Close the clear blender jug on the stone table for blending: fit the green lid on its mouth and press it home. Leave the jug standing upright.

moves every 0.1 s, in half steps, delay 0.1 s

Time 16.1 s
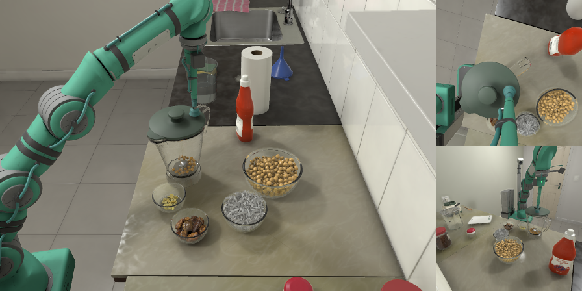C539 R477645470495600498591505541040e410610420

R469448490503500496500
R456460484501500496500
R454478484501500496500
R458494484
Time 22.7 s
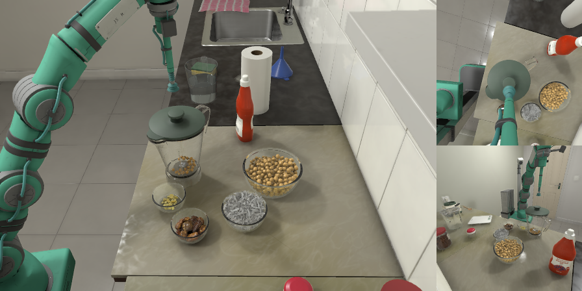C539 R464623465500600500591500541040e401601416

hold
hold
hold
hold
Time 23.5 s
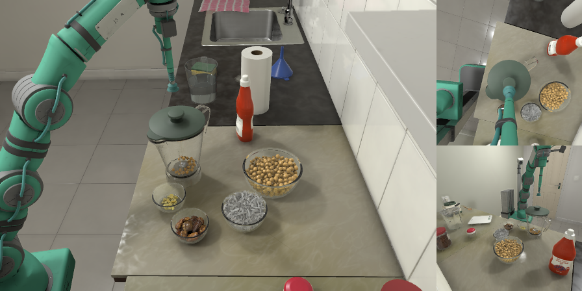C539 R464623465500600500591500541040e401601416

done
